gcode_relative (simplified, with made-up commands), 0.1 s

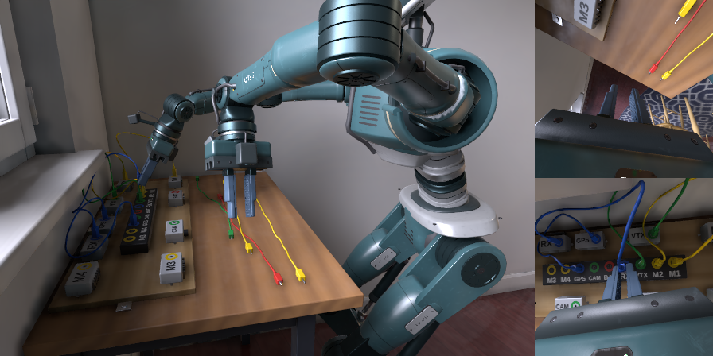R 681 -16 869, 48 16 -86, 38 -93 3, 11. L 398 283 909, -6 38 -92, -88 -46 -13, 23. Base. Camera 342 861 1155, 2 -95 -30, -100 -2 0

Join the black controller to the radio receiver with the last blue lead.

T1 G91 G1 X2.7 Y1.3 Z-11.5 A0.4 B-0.7 C-0.5 S0.0
